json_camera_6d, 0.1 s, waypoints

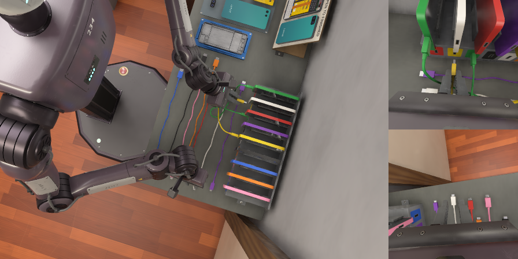R -7 179 1262, 10 45 89, -91 -31 26, 21. L 147 -103 1316, 64 28 72, -30 95 -10, 8. Base. Camera 1334, 0 -10 -99
{"right": {"position": [-0.007, 0.179, 1.262], "rotation": [-0.394, 0.838, -0.379, -0.914, -0.311, 0.262], "gripper": 0.021}, "left": {"position": [0.147, -0.103, 1.316], "rotation": [0.705, 0.155, -0.692, -0.305, 0.947, -0.099], "gripper": 0.008}, "base": [0.000, 0.000, 0.000]}

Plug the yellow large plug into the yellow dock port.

{"right": {"position": [-0.007, 0.179, 1.261], "rotation": [-0.394, 0.837, -0.380, -0.913, -0.310, 0.265], "gripper": 0.021}, "left": {"position": [0.170, -0.094, 1.314], "rotation": [0.705, 0.154, -0.692, -0.305, 0.947, -0.099], "gripper": 0.000}, "base": [0.000, 0.000, 0.000]}
